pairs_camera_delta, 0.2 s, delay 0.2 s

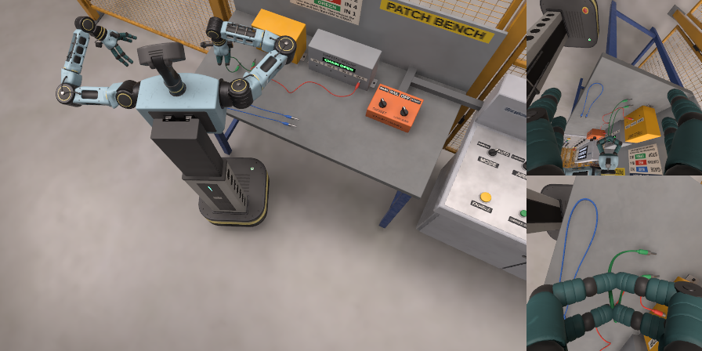R -176 -547 1853, 12 32 94, 3 -95 31, 0, tips 19 -3 110, 19 6 110, -19 5 109, -19 -8 109. L -621 -582 1835, 62 27 74, 2 -94 33, 112, tips 19 66 131, 19 -66 131, -19 -66 131, -19 66 131. Base. Camera 2659, -12 -33 -94

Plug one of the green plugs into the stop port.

R: position x=-37 y=-39 z=-69 rotation rx=-1.9 ry=-4.2 rz=-12.3 thumb thumb_x=+0 thumb_y=+9 thumb_z=-7 index index_x=+0 index_y=-14 index_z=-12 middle middle_x=+0 middle_y=-12 middle_z=-10 ring ring_x=+0 ring_y=+11 ring_z=-9 | L: position x=+0 y=+0 z=+0 thumb thumb_x=+0 thumb_y=+0 thumb_z=+0 index index_x=+0 index_y=+0 index_z=+0 middle middle_x=+0 middle_y=+0 middle_z=+0 ring ring_x=+0 ring_y=+0 ring_z=+0 | base forward=+0 left=+0 turn_left=+0.0
